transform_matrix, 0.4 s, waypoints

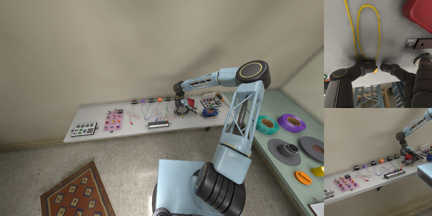R 631 48 8, -29 -20 -94, 16 -97 16, 10, tips 0 -18 157, 30 118 162, 0 15 160, -30 124 157. Camera 16 208 832, 64 4 -77, 6 -100 0
matrix: 0.945 0.161 -0.286 0.631 0.105 -0.974 -0.202 0.048 -0.311 0.160 -0.937 0.008; gripper: 0.010; thumb: 0.000 -0.018 0.157; index: 0.030 0.118 0.162; middle: 0.000 0.015 0.160; ring: -0.030 0.124 0.157

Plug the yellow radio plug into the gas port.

matrix: 0.944 0.165 -0.286 0.631 0.114 -0.976 -0.187 0.055 -0.309 0.144 -0.940 0.008; gripper: 0.020; thumb: 0.000 -0.023 0.158; index: 0.030 0.125 0.156; middle: 0.000 0.019 0.160; ring: -0.030 0.125 0.157
